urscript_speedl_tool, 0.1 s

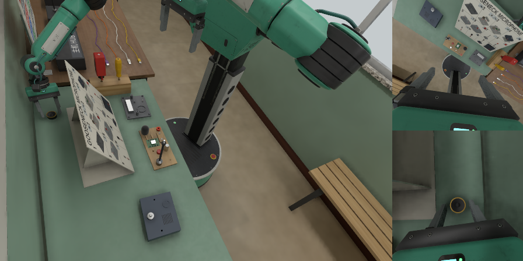R -446 844 669, 23 91 -34, -83 0 -55, 56. L 30 331 612, 0 100 0, -75 0 66, 110. Base. Camera 866, 19 76 63, 97 -25 0

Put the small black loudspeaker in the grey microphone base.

speedl(in_tool([0.000, 0.000, 0.000, 0.00, 0.00, 0.00]), a=5) # right
rq_move(126) # right
speedl(in_tool([0.000, 0.000, 0.000, 0.00, 0.00, 0.00]), a=5) # left
rq_move(0) # left
set_base([0.000, 0.000, 0.00])
